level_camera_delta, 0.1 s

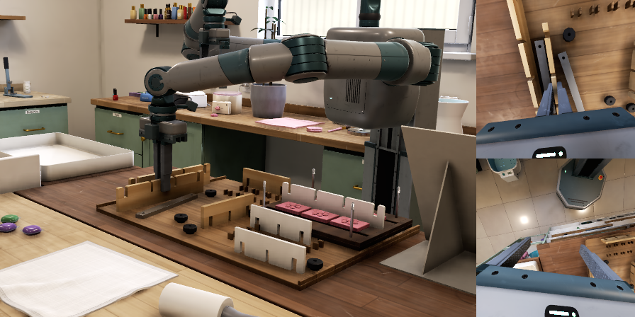R -74 152 1837, 0 100 0, 46 0 -89, 128. L -177 374 1404, 0 100 0, 73 0 -68, 10. Base. Camera 425, 1 21 98, 100 -3 0

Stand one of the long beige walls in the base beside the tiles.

R500500500500500500500 L501496500500500500491
